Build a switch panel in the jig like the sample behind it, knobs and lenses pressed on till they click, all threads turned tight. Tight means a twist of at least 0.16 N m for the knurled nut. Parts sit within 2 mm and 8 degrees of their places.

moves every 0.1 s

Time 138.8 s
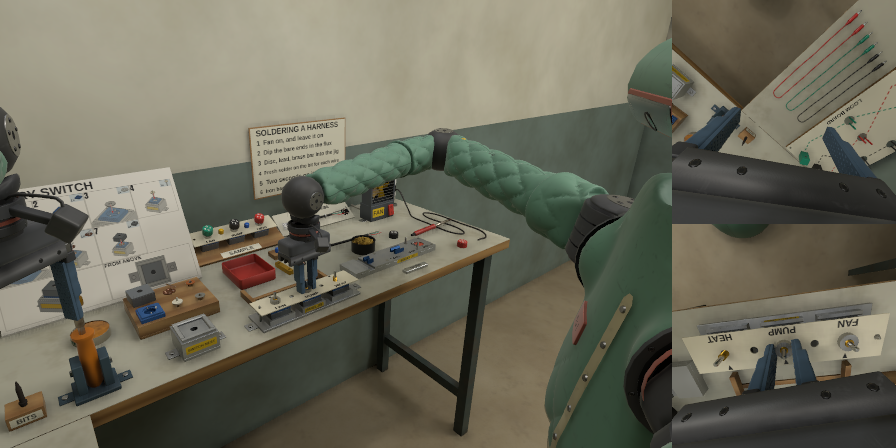C522 R484629459500600500422500437021e578567543 L417577341500600500467500406110e476541230

R501499500500523500500
R501499500500523500500
R501499500500524500500
R501499500500524500500e497499499
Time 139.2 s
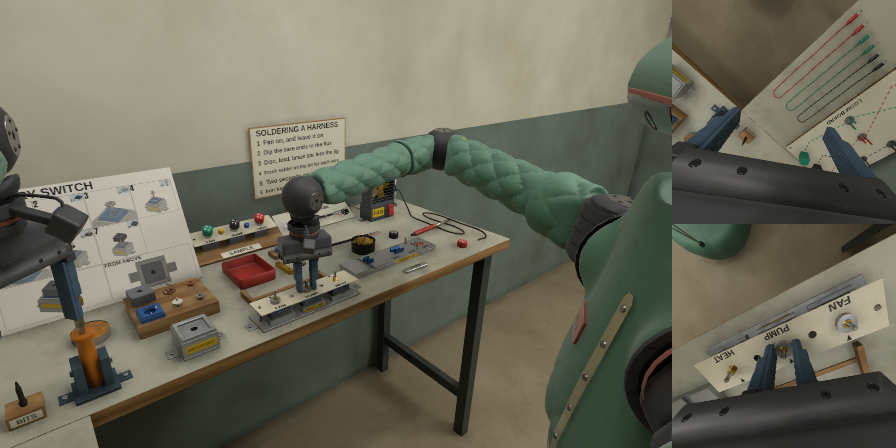C522 R484629459501600499406500465022e578566543 L417577341500600500467500406110e476541230

R501499500500524500500
R501499500500524500500
R501499500500522500500
R501499500500515500500
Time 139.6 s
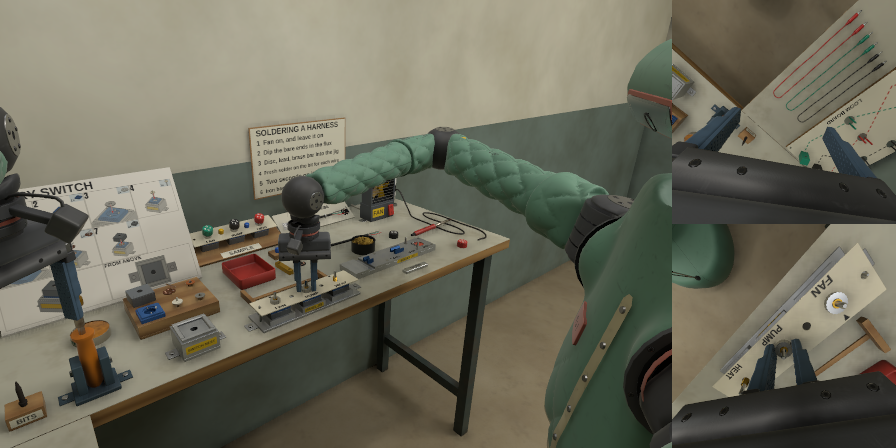C522 R484629459500600499400500497022e579566542 L417577341500600500467500406110e476541230

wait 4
R501499499500500500512
R501498499
hold
hold
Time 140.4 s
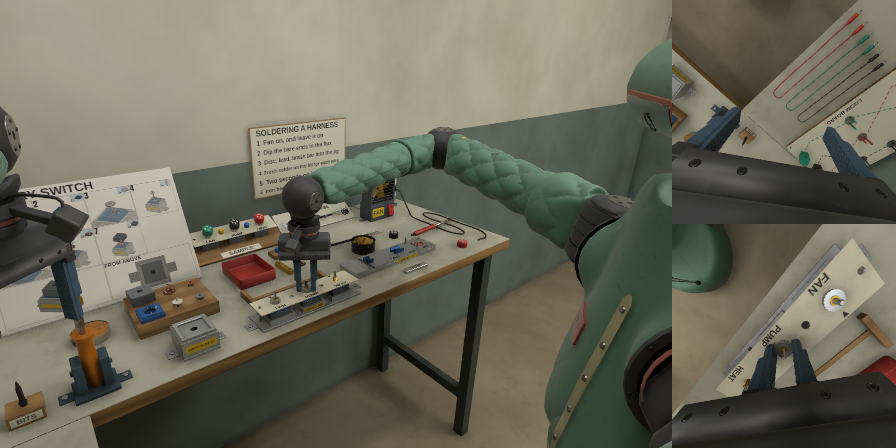C522 R484629459500600499400500499022e579566542 L417577341500600500467500406110e476541230

hold
hold
hold
hold
R501491500
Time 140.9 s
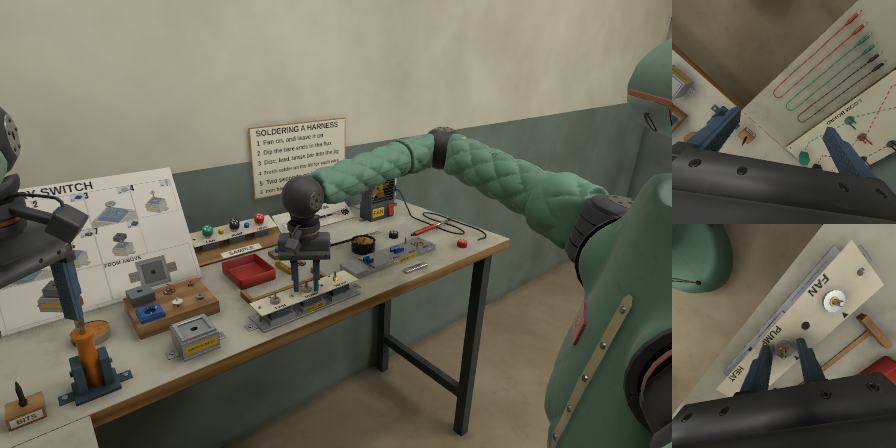C522 R484629459501600499400501499033e578566542 L417577341500600500467500406110e476541230

R501483500e497492498
R501478500
R501478501501499501500
R505483506
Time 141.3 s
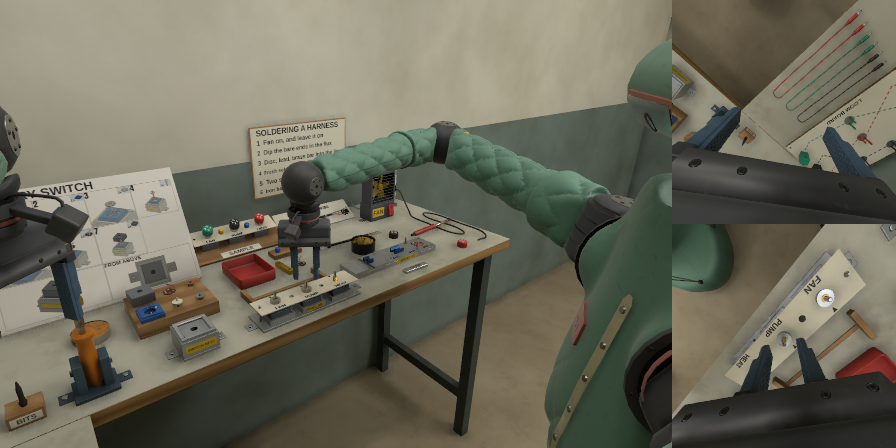C522 R484621459500600500400500498033e579562542 L417577341500600500467500406110e476541230

R508488512501498500500
R511492516501498500500
R512495517501498500500
R513496517
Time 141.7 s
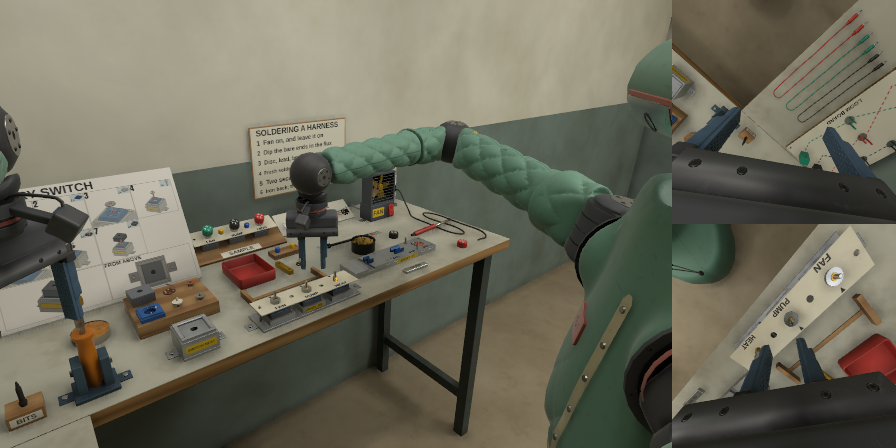C522 R488618466500600501400500496033e586562544 L417577341500600500467500406110e476541230

R513497518501498500500
R514498520501498500500
R516499523501498500500e522502506
R520499528502497500500
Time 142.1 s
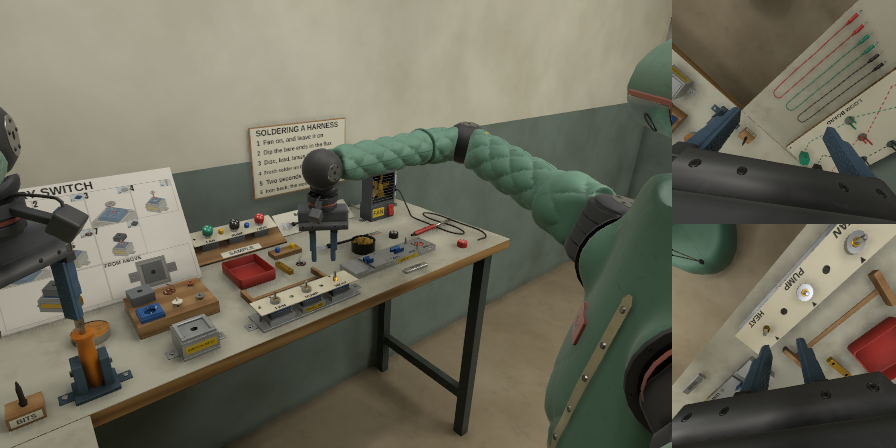C522 R494618476500600503400500492033e596563547 L417577341500600500467500406110e476541230

R523498532502497500500
R526498538502497500500
R529499544502496500503
R532499547503495500500e547510505
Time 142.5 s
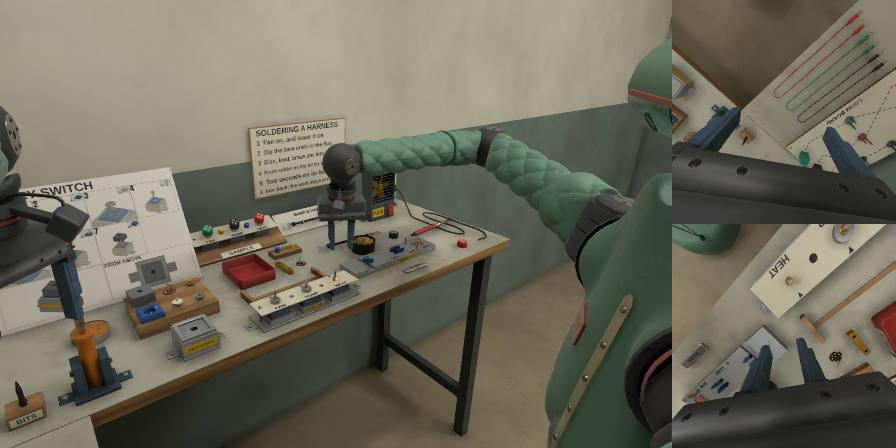C522 R506618493499600505401500487037e614567550 L417577341500600500467500406110e476541230

R533499547503495500500e548509503
R531498546503495501500
R531499546503496500500
R531498546503496500500
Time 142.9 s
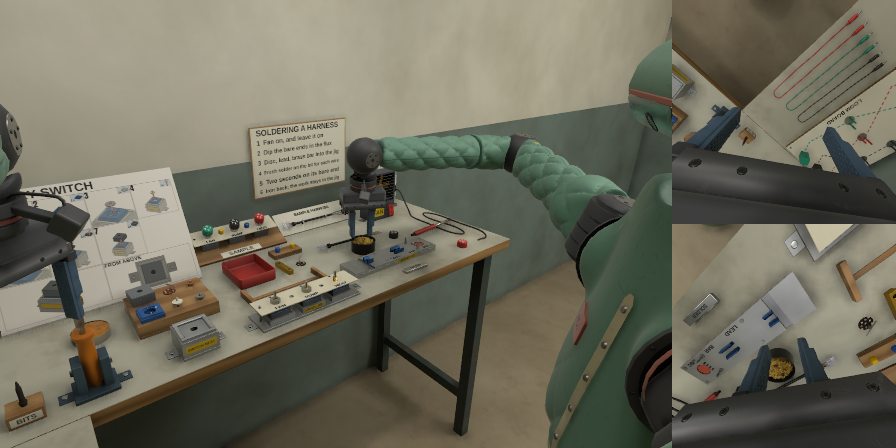C522 R519618513498600509402500480036e637572550 L417577341500600500467500406110e475541230

R532499546502495500500
R532498547503495501500
R531498546503496501500
R532498547503496500500
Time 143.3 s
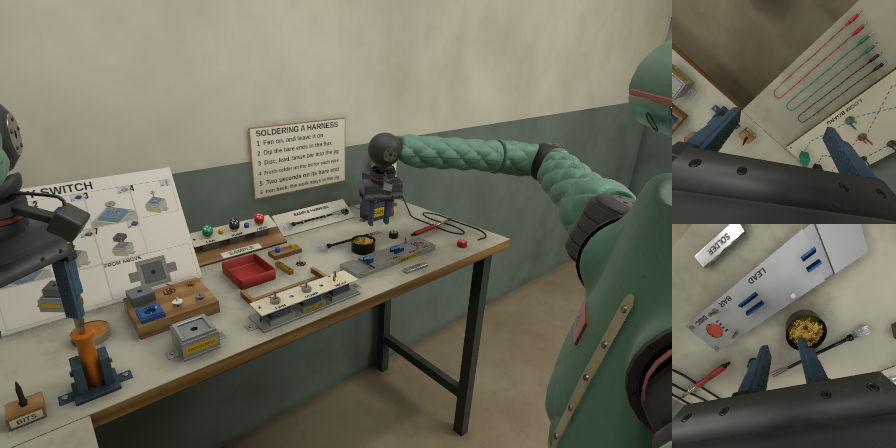C522 R533618533496599512404500473036e657578547 L417577342500600500467500406110e475541231

R531498545503495500500
R530498545503495501500
R531499545503496501500e529511490 Le497501504
R531498545503496501500e525511490
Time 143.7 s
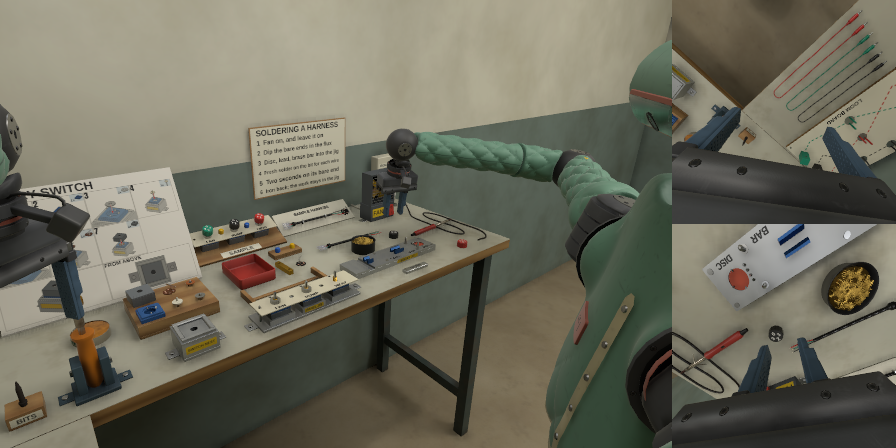C522 R546618553494599515406500467036e673583542 L417577341500600500467500406110e475541231

R532498547502496501500e523510490
R531498547502495501500e523507490
R532498547503495501503e521508490
R531498546503496501500e518508491
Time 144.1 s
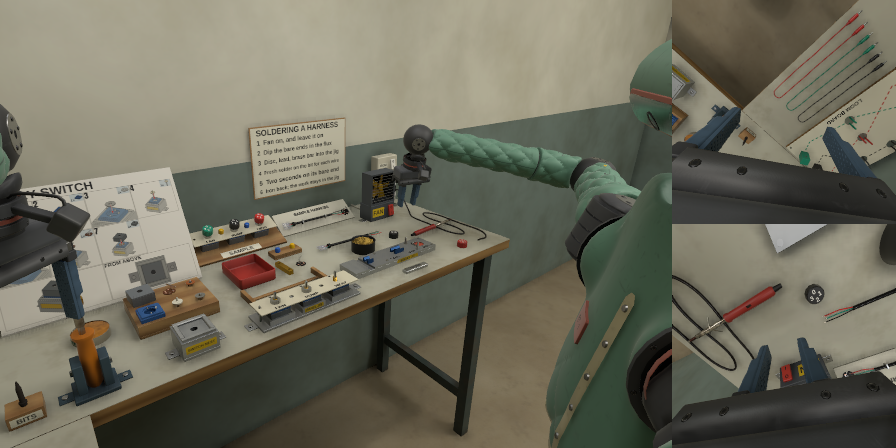C522 R560618573491598518408499460036e685588537 L417577342500600500467500406110e475541231

R531498545503496501500e515507492
R530498546503495501500e513503493
R529498546503495501500e509501495
R525498549503496501500e503501498
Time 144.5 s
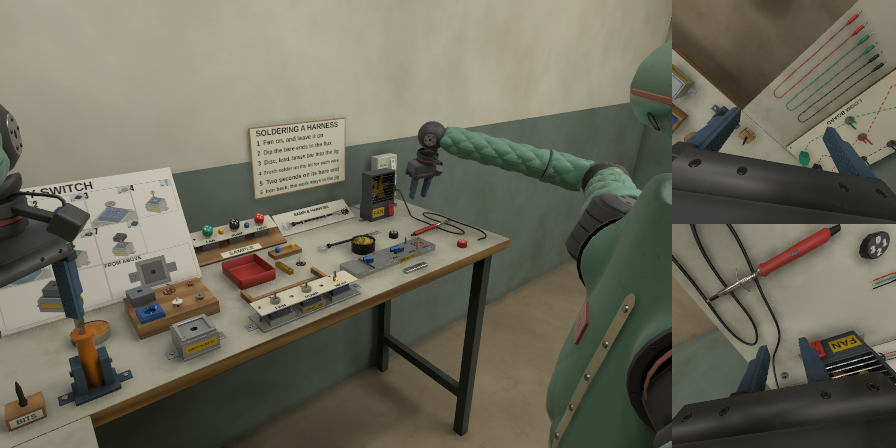C522 R571618591489597520411499454039e692590533 L417577342500600500467500406110e475541231

R520498551503496501500e496501502
R509498551e486496508
R500499548501499500500
R489498541
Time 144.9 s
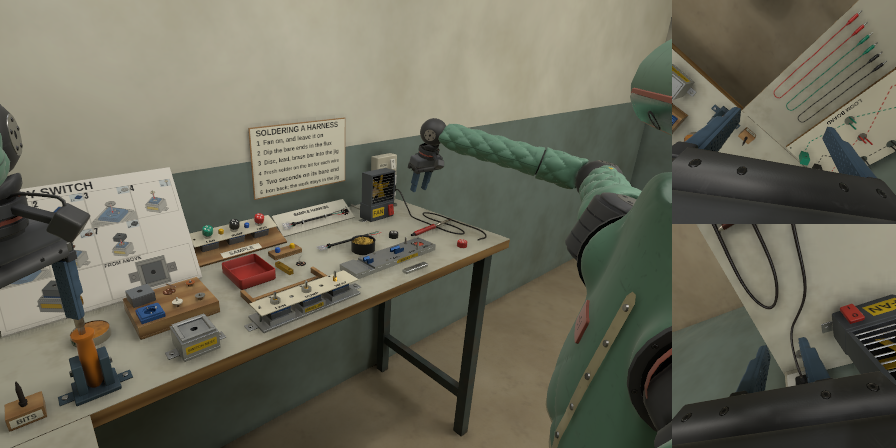C522 R576618616487597521413499451039e688589535 L417577342500600500467500406110e475541231

R482497533
R479497525
R480498519
R482499515
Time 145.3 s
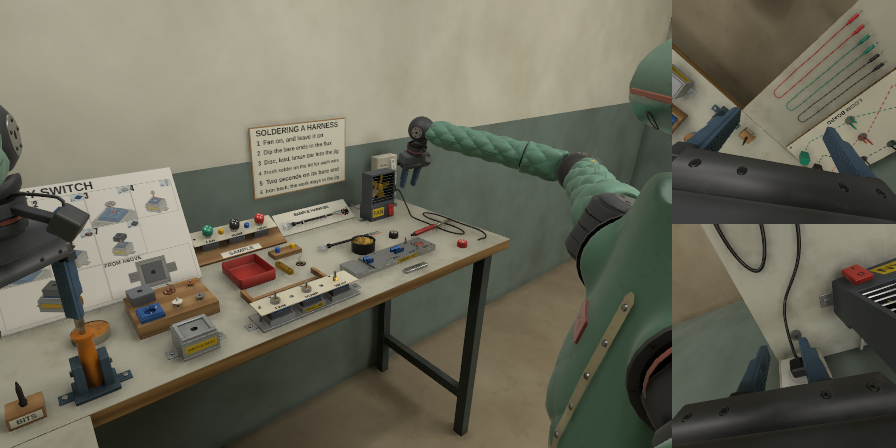C522 R568618627487597521413500451039e677584540 L417577342500600500467500406110e475541230

R484499514
R486500513
R487503513
R488507511
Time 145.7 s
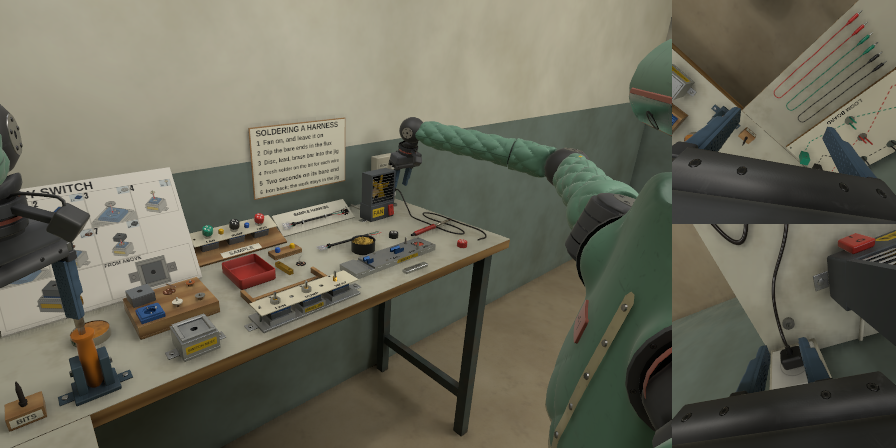C522 R561620633487597522413500451039e669582543 L417577342500600500467500406110e475541230

R491511508
R496515503
R500517500
R502515498
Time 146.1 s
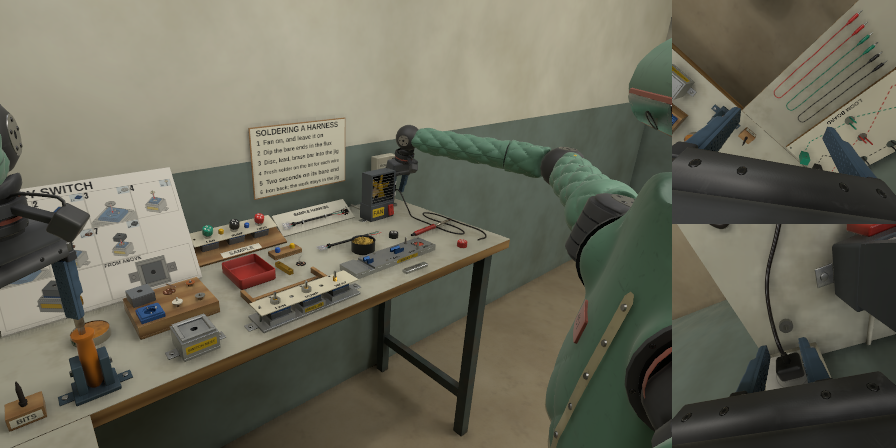C522 R560628635487597522413500451039e667581544 L417577342500600500467500406110e475541230

R501511498
R500505499
R500500499
hold
hold
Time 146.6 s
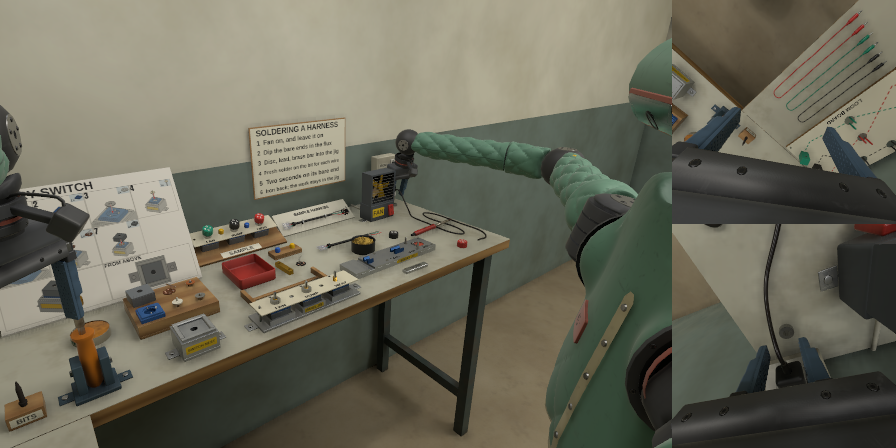C522 R560630634487597522413500451039e667581544 L417577341500600500467500406110e475541230

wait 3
R500497498
hold
R500497498
hold
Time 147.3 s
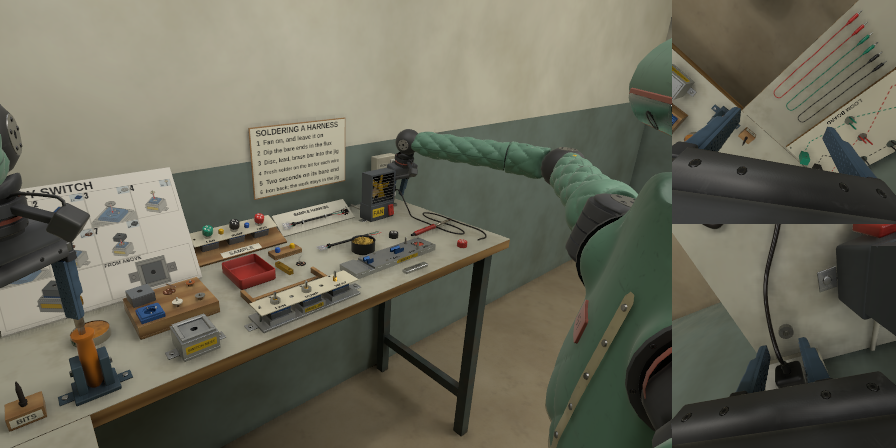C522 R560630634487597522413500451039e667581544 L417577342500600500467500406110e475541230

hold
R501505499
R501513499
R501515499
R501513499
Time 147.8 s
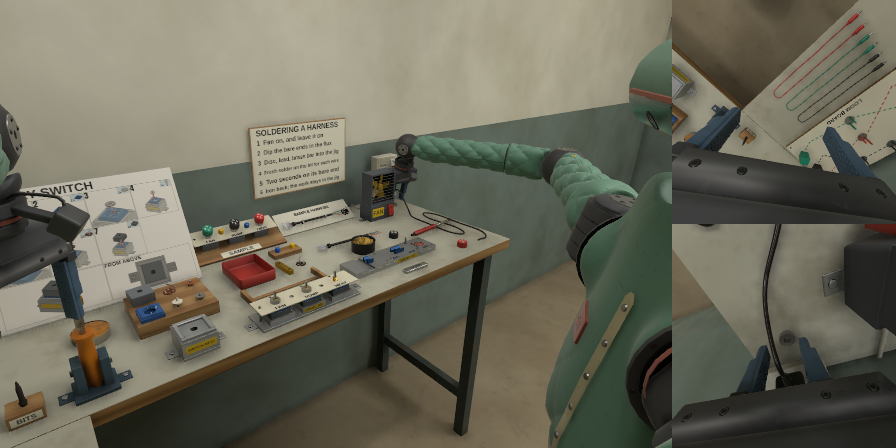C522 R560635634487597522413500451039e667582544 L417577342500600500467500406110e475541230

R501510499
R501506498
hold
hold
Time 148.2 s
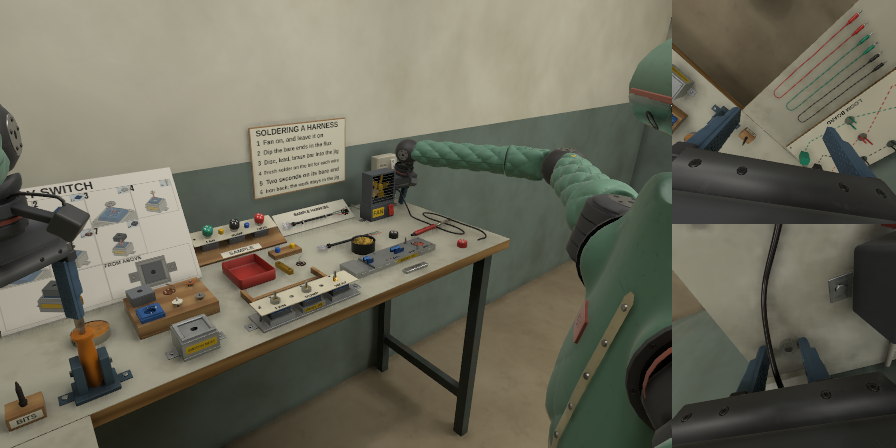C522 R560639634487597522413500451039e667582544 L417577342500600500467500406110e475541230

R500498499501500500461
hold
R501498499500500500500
hold
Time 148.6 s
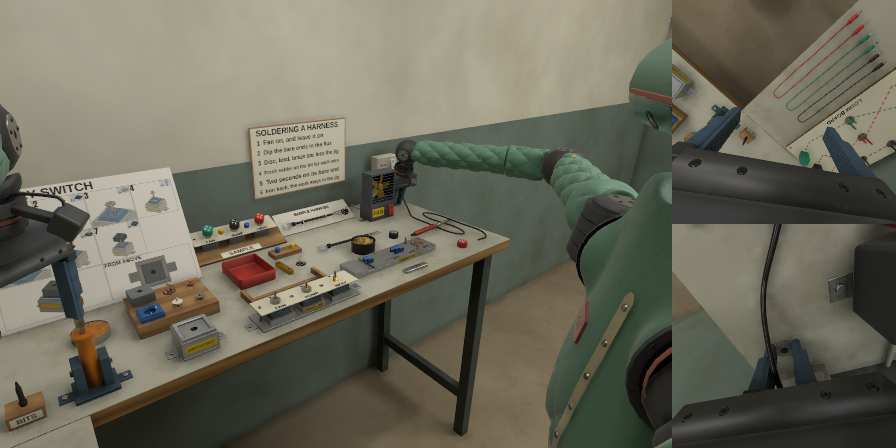C522 R560639634487597522413500451021e667582544 L417577342500600500467500406110e475541230

hold
hold
hold
hold
R506497496
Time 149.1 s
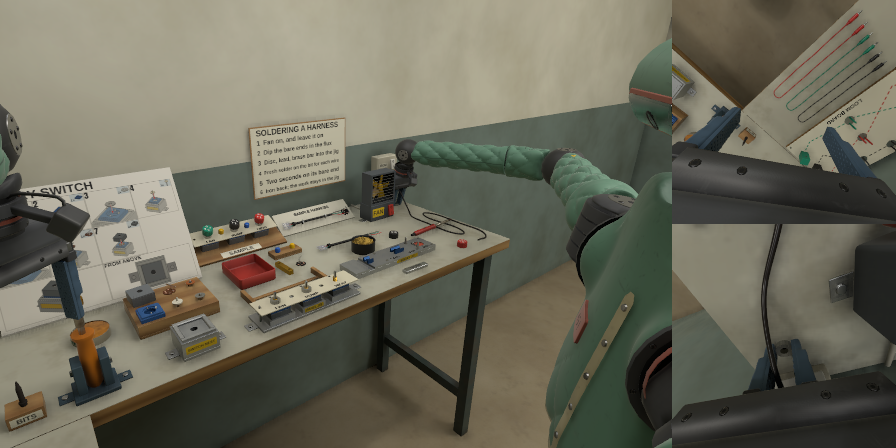C522 R560639634487597522413500451021e667582544 L417577342500600500467500406110e475541230

R512496494
R516497493
R515497493e508505496
R514498494e506506497
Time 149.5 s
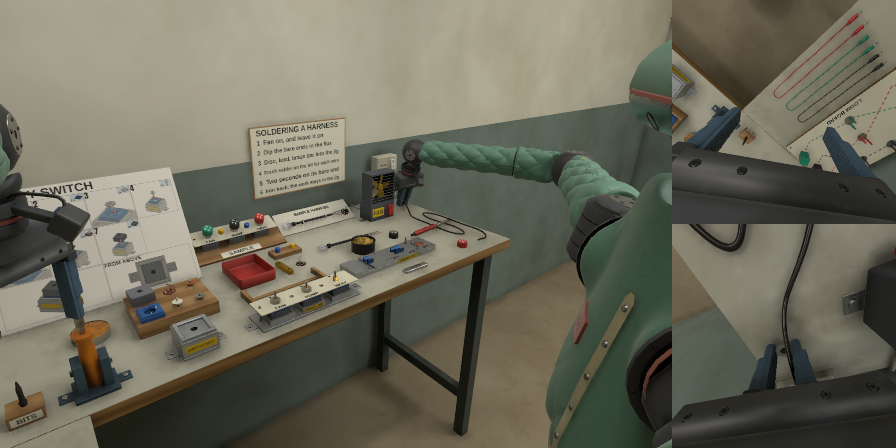C522 R566638631487597522413500451021e673583542 L417577341500600500467500406110e475541230

R511499495500500500522
R507499496
hold
hold
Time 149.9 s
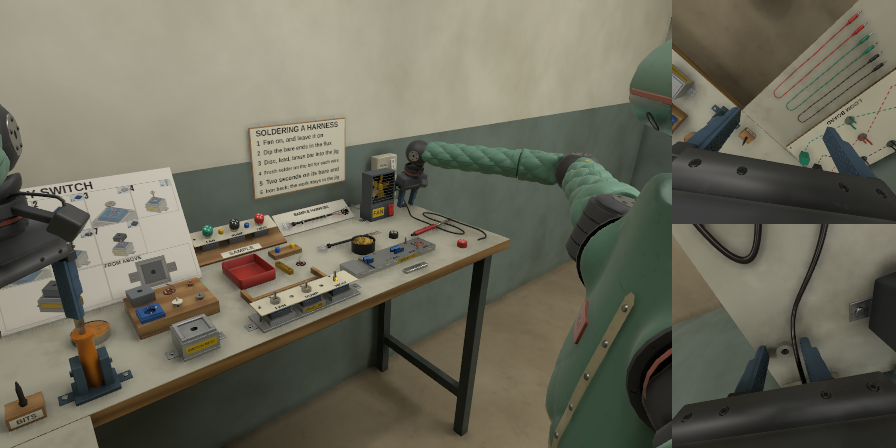C522 R568639631487597522413500451043e676585541 L417577341500600500467500406110e475541230

R500496499500500500496
R501488497498500499500
R502480495496500498494
R502478495496500498500
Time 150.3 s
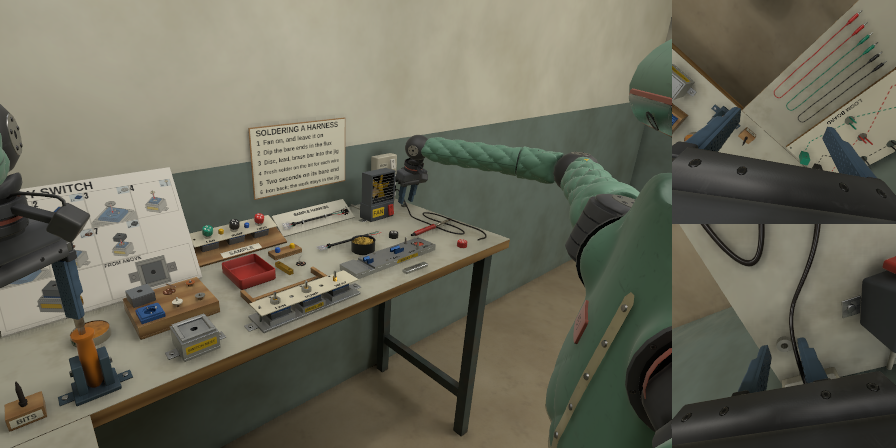C522 R569634630489598519413500451037e675584541 L417577342500600500467500406110e475541230

R501480497497498498500
R501485498497487497500
R501491498496475497500
R501493499496469496500
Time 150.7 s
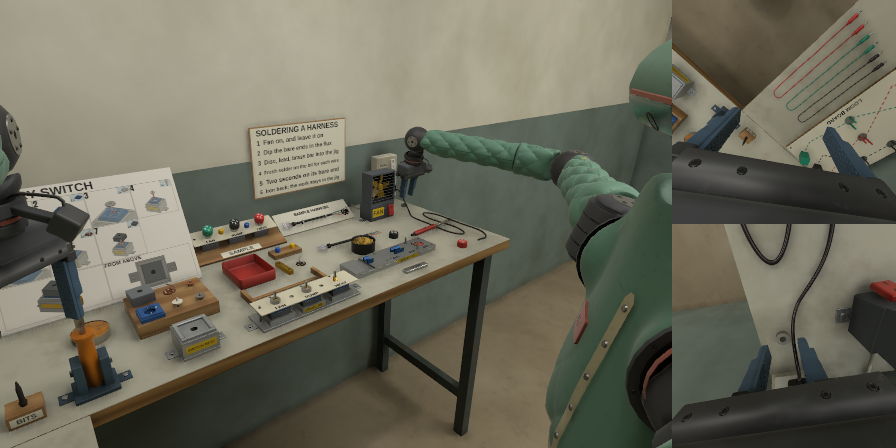C522 R569629629489599511428500431037e673583542 L417577342500600500467500406110e475541230

R500494500497468496497
R499493499497467496500
R500493500498467496500
R501494500499467496500
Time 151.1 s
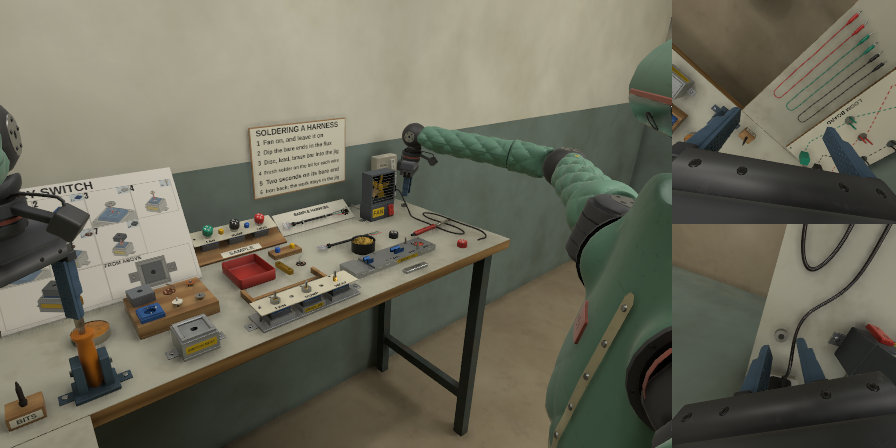C522 R568627630492600502469500405034e668581544 L417577342500600500467500406110e475541230

R501497500499468496500
R500497501500467496500
R500497501500466496500
R500497500501466497500
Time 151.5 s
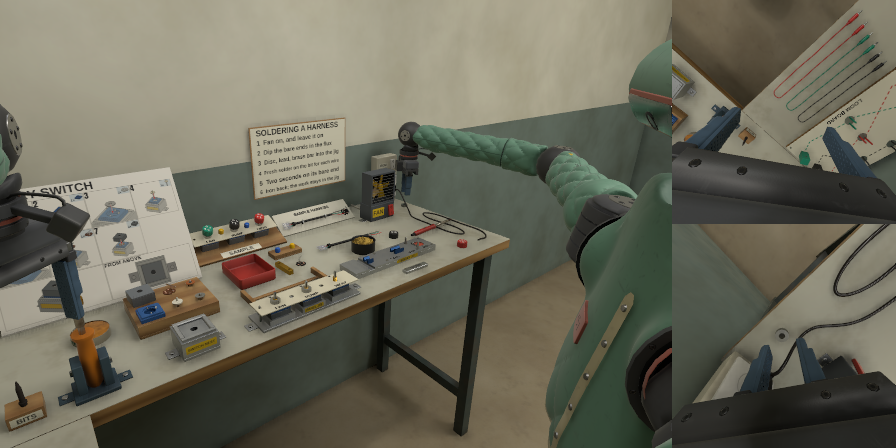C522 R568627630498600499517499402034e664580545 L417577342500600500467500406110e475541230

R500498500501469497500
R500498500501480498500
hold
hold
